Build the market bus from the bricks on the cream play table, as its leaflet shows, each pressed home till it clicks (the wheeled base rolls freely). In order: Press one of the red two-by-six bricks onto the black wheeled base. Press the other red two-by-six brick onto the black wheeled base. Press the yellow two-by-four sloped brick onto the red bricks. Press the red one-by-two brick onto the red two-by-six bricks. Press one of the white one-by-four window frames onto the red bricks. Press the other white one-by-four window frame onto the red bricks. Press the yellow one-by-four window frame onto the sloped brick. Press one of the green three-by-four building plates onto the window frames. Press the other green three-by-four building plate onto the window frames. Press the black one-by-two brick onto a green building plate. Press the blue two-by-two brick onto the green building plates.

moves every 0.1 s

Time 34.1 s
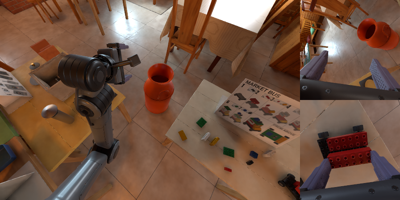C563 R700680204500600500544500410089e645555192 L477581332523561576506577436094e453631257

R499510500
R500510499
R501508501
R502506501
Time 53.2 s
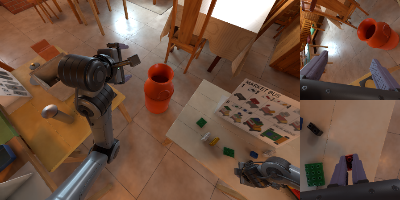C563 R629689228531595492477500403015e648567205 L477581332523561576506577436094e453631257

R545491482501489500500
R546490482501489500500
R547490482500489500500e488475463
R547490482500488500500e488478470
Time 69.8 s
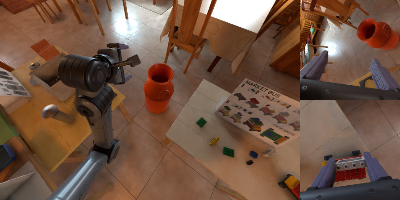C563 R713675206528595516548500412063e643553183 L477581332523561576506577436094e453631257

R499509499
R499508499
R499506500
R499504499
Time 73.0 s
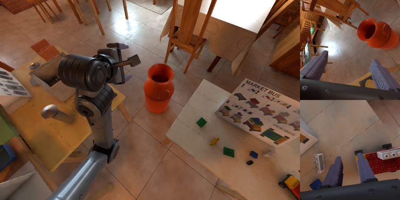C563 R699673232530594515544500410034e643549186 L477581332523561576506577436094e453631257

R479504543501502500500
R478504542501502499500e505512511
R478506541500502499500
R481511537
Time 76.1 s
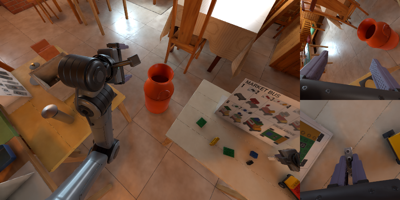C563 R688684249535593507519500402015e647559200 L477581332523561576506577436094e453631257

R509483468500517500500
R508484469500518500500
R508485470499518500500
R508486471499518501500
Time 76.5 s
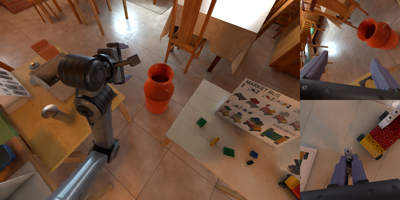C563 R692676234536593496489500401015e645554192 L477580332523561576506577436094e453631257

R508485471500518501500
R507485470500518500500
R507485470500517500500e496495487
R507485471500517500500e495496485
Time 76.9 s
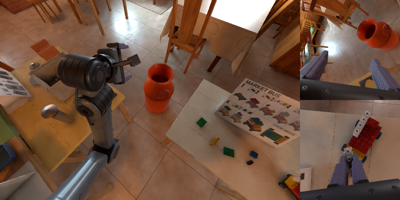C563 R696669220533594487462500408015e643551186 L477581332523561576506577436094e453631257

R507485470500518500500
R507486470499518500500
R507486470499518500500
R507488471500518500500
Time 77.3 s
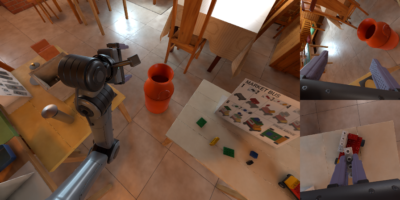C563 R699663207528594478438500422015e641549181 L477581332523561576506577436094e453631257

R506494475500518500500
R504502481500517500500
R501511489500517500500
R500519495499516500500
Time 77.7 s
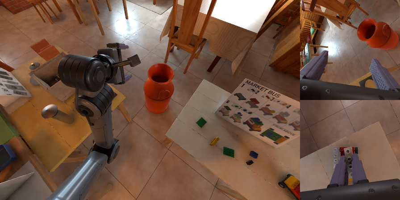C563 R701662198522594472421500439015e642551182 L477581332523561576506577436094e453631257

R499522499499511500500
R499520500500507500500
R500513499
R500505500
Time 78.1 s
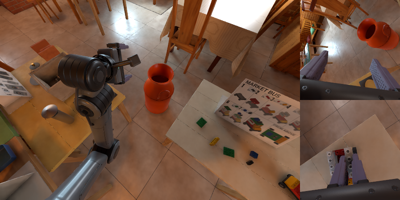C563 R700672198517594469412500452015e644556188 L477581332523561576506577436094e453631257

hold
R500500500
hold
hold
R500505500
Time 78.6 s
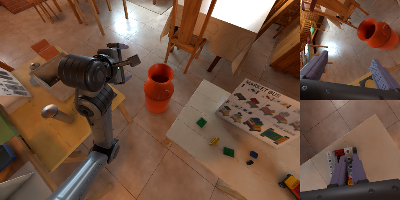C563 R700672198517594469412500452015e644556188 L477581332523561576506577436094e453631257

R500509500e501507501
R500510501
R501510500
R501508500
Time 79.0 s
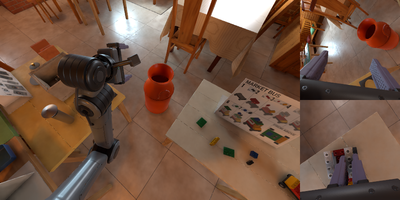C563 R701675198517594469412500452015e645559189 L477581332523561576506577436094e453631257

R501506501
R501504501
R501502501
R500501500
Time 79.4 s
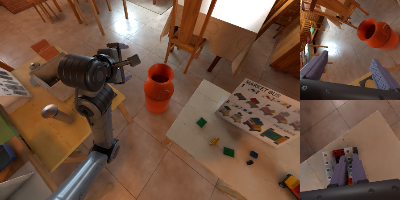C563 R701678198517594469412500452015e646560191 L477581332523561576506577436094e453631257

R499502499
R498504500
R497507501
R496509501
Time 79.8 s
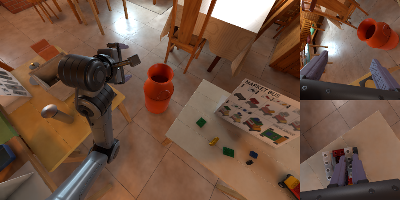C563 R701678198517593469412500452015e645560191 L477581332523561576506577436094e453631257

R495510501
hold
hold
hold
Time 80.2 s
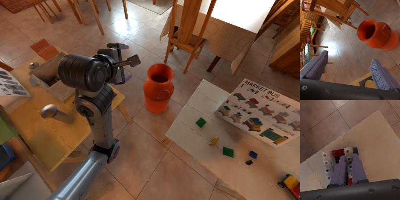C563 R700679198518593468412500452015e645560191 L477581332523561576506577436094e453631257

R497505500
R499501500501500501511
R500500500
hold
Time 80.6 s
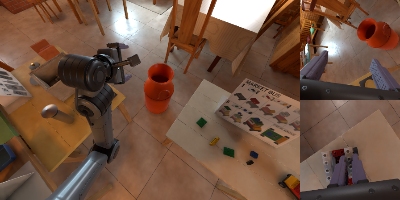C563 R701679198517593469412500452017e646560191 L477580332523561576506577436094e453631257

hold
hold
hold
R500490500
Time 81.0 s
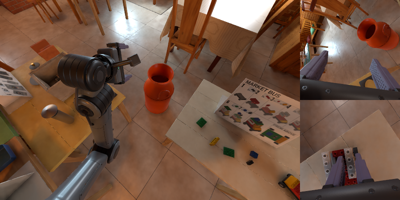C563 R701678198517594469412500452026e646560191 L477580332523561576506577436094e453630257

R500480500500498500506
R497481502500493500500
R492488507500489500500
R481495516500487500500
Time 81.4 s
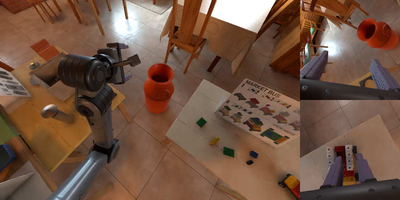C563 R698671200521593471419500441032e644555186 L477581332523561576506577436094e453631257

R471500523500486500500e496494490
R467502526500485501500
R465503528501483501500
R466504528501482500500
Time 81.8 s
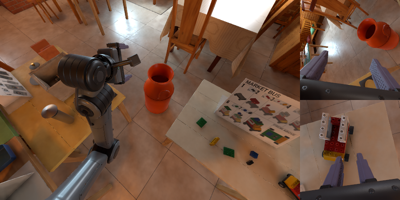C563 R683672212527594478436500423032e642552183 L477581332523561576506577436094e453631257

R466504527500483500500
R465503527500483501500
R465503528500482501500e502503504
R465504528500482500500e503505506
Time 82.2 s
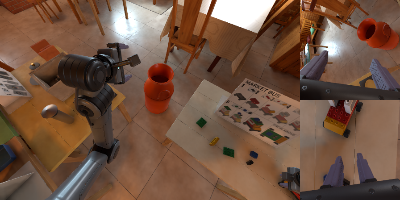C563 R669673223531594485456500410032e643552184 L477581332523561576506577436094e453631257

R464504528500482500500e504506510
R465503528500482501500
R465503528500482501500
R465503528500482501500
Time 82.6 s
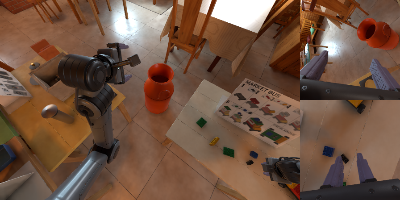C563 R651675237534594495487500401032e645555190 L477581332523561576506577436094e453631257

R464503528500482501500
R464503528500483500500
R465504528500483500500
R464504528500482501500
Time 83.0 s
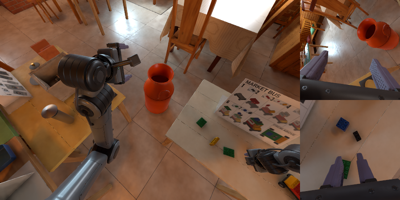C563 R635676250533594504514500401032e647560200 L477581332523561576506577436094e453631257

R464503528500482501500
R464503527500482500500
R463503528500482500500
R463503528500483501500
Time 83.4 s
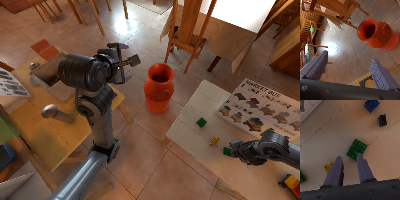C563 R621677260531594512538499408032e648568213 L477581332523561576506577436094e453631257

R464503528500484501500
R469505524500485500500
R475507520500486500500
R485511511500489500500
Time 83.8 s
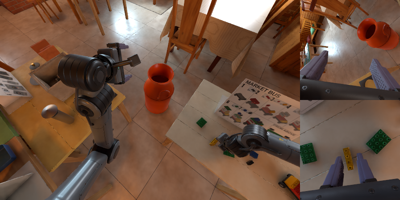C563 R606680272526595519560500420032e645576226 L477581332523561576506577436094e453631257

R495513504500492500500
R500509500
R500504499
R500501500
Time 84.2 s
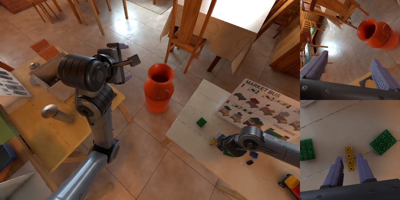C563 R605684272525595520564499424032e645578227 L477581332523561576506577436094e453631257

hold
hold
hold
R500510501
R500519502500501500500
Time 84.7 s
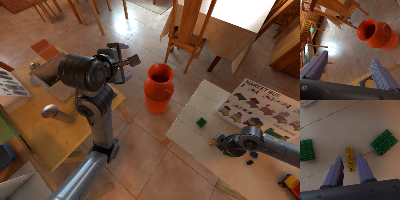C563 R606685272525595521564500423032e645579228 L477581332523561576506577436094e453631257

R500518501500501500500e498505508
R500512501501501500468
R500507501
R500504499
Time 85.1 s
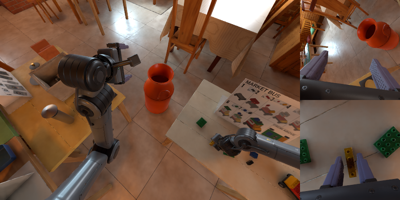C563 R605691273525594521563500422032e644581230 L477581332523561576506577436094e453631257

hold
hold
hold
hold
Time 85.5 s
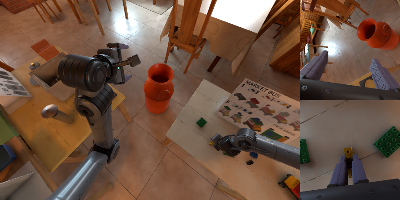C563 R606692273525594521563500422015e644581230 L477581332523561576506577436094e453631257

hold
hold
R504491497
R510483494500501500500
R522484486499502500500
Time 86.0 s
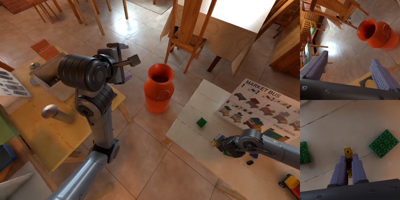C563 R608688271525594521563500422015e645578227 L477581332523561576506577436094e453631257

R534488479499502500500
R540491475500502501500
R542492473501502500500
R542491474501502500500
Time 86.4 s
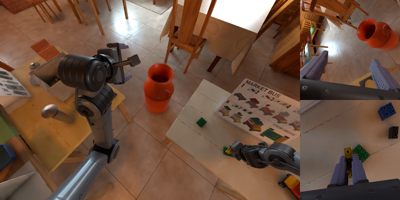C563 R627683259526595519560500420015e648565208 L477581332523561576506577436094e453631257

R541491474500502500500e496474461
R542492474500502500500e494478465
R542492474500502500500
R542492474500502500500
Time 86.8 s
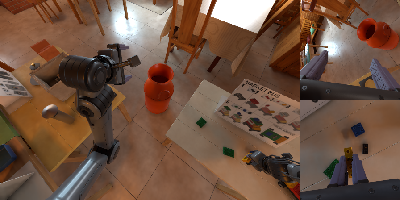C563 R646680248527595518557500418015e645555192 L477581332523561576506577436094e453631257

R541492474500502500500
R542492474501502500500
R542492474500503500500e491487481
R542491474
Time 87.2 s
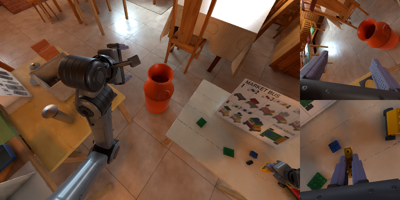C563 R662676238527595518554500416015e641547183 L477581332523561576506577436094e453631257

R541491474500502500500
R541492474500503500500
R542492474
R542492474500502499500e496498492
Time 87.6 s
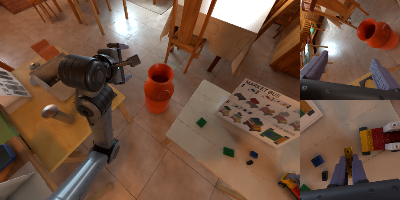C563 R683672225528595516552500414015e639543180 L477581332523561576506577436094e453631257

R542492474500503499500
R539495475
R534500478500502500500
R520508488
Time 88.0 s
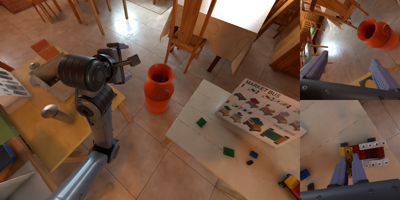C563 R699671215528595516548500413015e639544179 L477581332523561576506577436094e453631257

R506515496
R500513501
hold
R500501500
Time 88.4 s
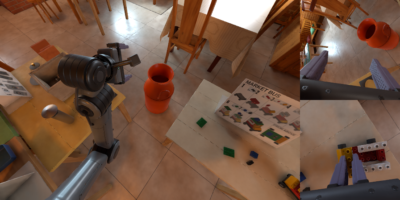C563 R700675214529595516548500413015e641548181 L477581332523561576506577436094e453631257

hold
hold
hold
R499503501
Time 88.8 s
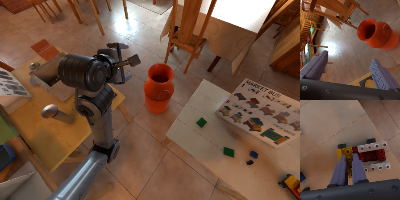C563 R700675214529595516548500413015e641548181 L477581332523561576506577436094e453631257

R499507501
R500507501
R500504500
R499502499
